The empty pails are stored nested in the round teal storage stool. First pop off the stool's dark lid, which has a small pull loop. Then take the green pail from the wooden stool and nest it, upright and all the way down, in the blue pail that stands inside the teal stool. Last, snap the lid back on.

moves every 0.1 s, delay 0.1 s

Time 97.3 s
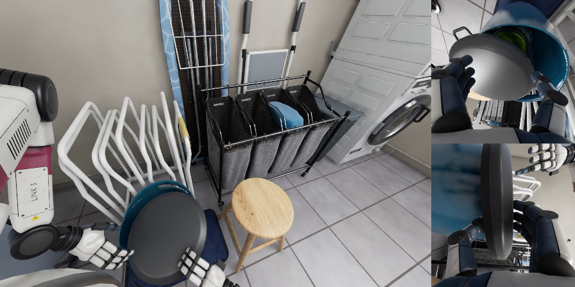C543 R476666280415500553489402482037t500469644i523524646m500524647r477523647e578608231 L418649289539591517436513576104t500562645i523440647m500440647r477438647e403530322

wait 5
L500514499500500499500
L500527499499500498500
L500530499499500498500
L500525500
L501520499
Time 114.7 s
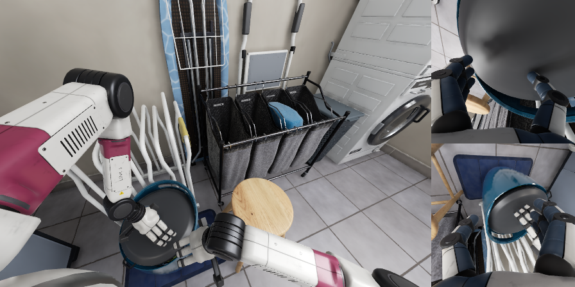C542 R486640286463592515416473453095t500444646i523561647m500557647r477564647e582594250 L447661306531595504434518573097t500555644i523440647m500440646r477438647e439533332

L502479498e472476496
L496465501e465461493
L487460503e464455489
L476465508e461457485
L468468512e462460482
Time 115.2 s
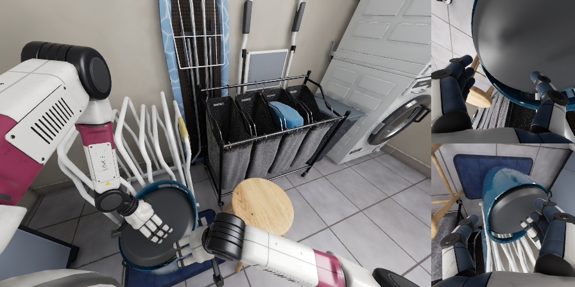C543 R486639285463592515416474453095t500444646i523561647m500557647r477564647e582593249 L443647306536593499435525572104t500561645i523440647m500440646r477438647e426515327

L464470513e484466486
L463470513500500500500e515475494
L463470514e537483501
L463469515e541492503
L463469515e538500504
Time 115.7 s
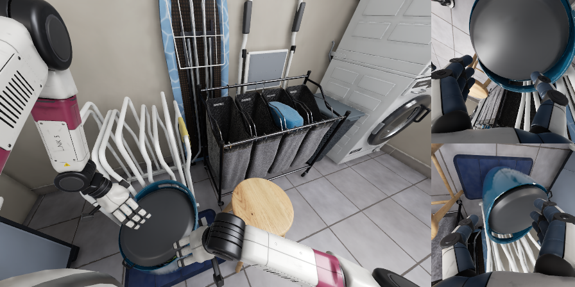C543 R486640285463592515416473453095t500444646i523561647m500557647r477564647e582593249 L425631313536593499435526572104t500562645i523440647m500440646r477438647e432503324

L466472513e532507505
R500501500 L479482509e521508504
L492493504
hold
hold
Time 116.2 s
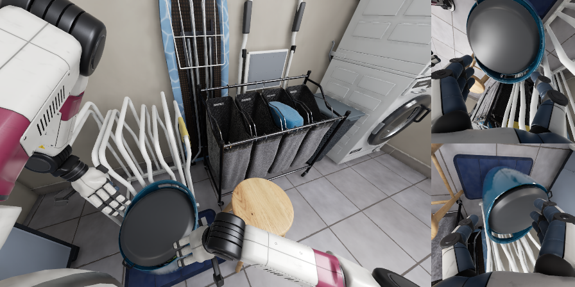C543 R486640286463592515416474453095t500444646i523561647m500557647r477564647e582593249 L413622317536593499435526572104t500562645i523440647m500440647r477438647e441505325

hold
hold
hold
hold
hold
